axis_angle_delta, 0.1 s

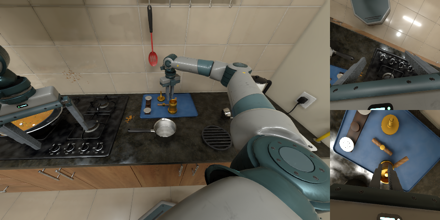R 652 -433 117, 0 0 -100, -10 -100 0, 19. L 506 132 280, 0 0 -100, 0 100 0, 128. Head -33 43. Camera 126 -47 608, 61 -40 -69, -55 -84 0

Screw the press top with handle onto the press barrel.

right position: 2.4 0.5 -1.4; rotation: 0.00 0.00 1.00 17.5
left position: 0.0 0.0 0.0
